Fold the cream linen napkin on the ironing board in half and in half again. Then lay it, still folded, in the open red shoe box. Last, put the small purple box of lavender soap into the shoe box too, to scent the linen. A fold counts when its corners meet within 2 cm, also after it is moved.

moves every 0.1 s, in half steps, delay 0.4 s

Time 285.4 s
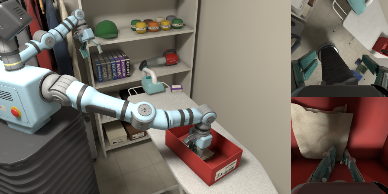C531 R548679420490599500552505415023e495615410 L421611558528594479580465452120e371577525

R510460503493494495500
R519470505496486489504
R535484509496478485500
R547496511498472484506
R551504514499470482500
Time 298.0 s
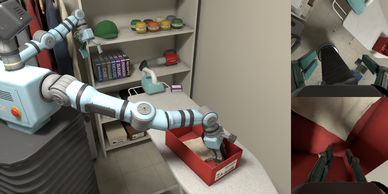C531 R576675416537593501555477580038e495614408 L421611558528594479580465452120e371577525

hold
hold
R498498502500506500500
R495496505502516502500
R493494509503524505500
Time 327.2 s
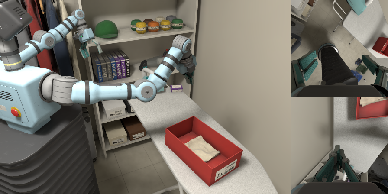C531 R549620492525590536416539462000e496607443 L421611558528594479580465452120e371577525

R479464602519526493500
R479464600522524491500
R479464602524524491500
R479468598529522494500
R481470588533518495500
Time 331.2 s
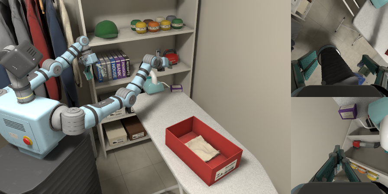C531 R533634566552544573415534540000e472639482 L421649558528594479580465452120e371615526

R498542498e500544500 L500542500e500538498
R500542500e500542500 L500542500e500546500
R500542500e500540500 L500542498e500542500
R500542500e500542500 L500542498e500536498
R500538500e500540500 L498538500e497524495
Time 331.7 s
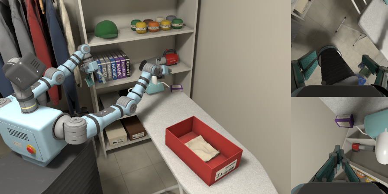C531 R533645565552544573415534540000e472651482 L421660558528594479580465452120e371628526

R500530500e500532502 L498530500e497514495
R498520500 L500520500e497512493
R498512500 L500512500e500510500
Le500504500
hold
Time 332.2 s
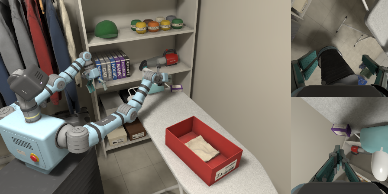C531 R534657566552544573415534540000e472662482 L421671558528594479580465452120e371638525

hold
R510512514507500497500
R520524531513498492500
R521530535518498490500
R519532533520498491500
R514530526518498490500
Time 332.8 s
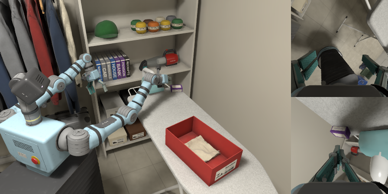C531 R533659566552544573415534540000e472665482 L421674558528594479580465452120e370639525

R511526520517500492500
R508522515515500494500
R504520511511500494500
hold
R502504500
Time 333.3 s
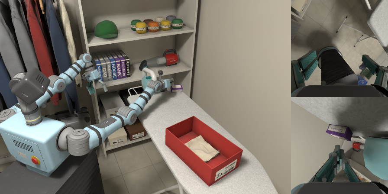C531 R538667574553529579417534544000e472666482 L421674559528594479580465452120e370639525

hold
hold
R500504500
R502508502
R502508502
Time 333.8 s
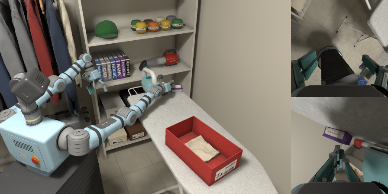C531 R540671576554520581418534546000e472667482 L421674558528594479580465452120e370639525

R500506500
R500504500
hold
hold
R500502500
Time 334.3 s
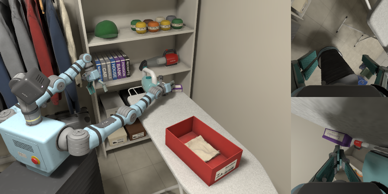C531 R540672577554520581418534546000e472665483 L421674558528594479580465452120e370639525

R498502498
R497502495
R495502491498500502500
R494502487495500503500
R494502487495500503500
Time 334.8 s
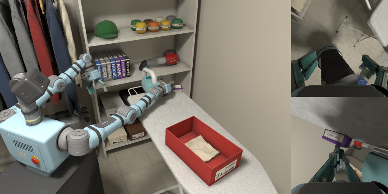C531 R540673577554520581418534547000e472665483 L421674558528594479580465452120e370639525

R495502491
hold
hold
hold
R502498502500500500500
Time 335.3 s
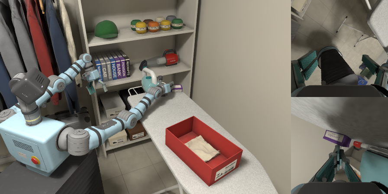C531 R539673575554523581418533546000e472672481 L421674558528593479580465452120e370639525

R503492507
R506492513502500498500
R506498513505500497500
R505502509
R503504505
